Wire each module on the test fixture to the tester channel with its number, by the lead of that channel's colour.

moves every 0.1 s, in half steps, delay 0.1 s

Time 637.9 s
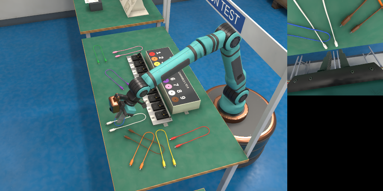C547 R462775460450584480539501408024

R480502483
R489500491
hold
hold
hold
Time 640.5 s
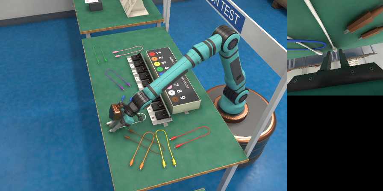C547 R455788457430565470540500408024

hold
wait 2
R503498502
R503500502
R502504501
R502506501
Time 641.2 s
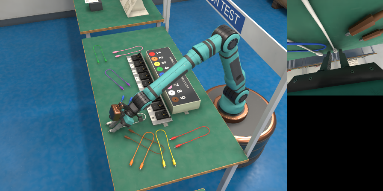C547 R455789457430564469540500408024

R502508501
R502506501
R502504501
R502496501
hold
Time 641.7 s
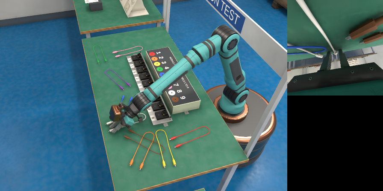C547 R455790457429564469540500408024

hold
hold
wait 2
R497496501
R494496499500498500500
R494496499
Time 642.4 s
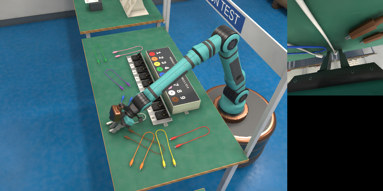C547 R455790457430564469540500408024

hold
R500496500
hold
hold
R502498501500500500476
hold
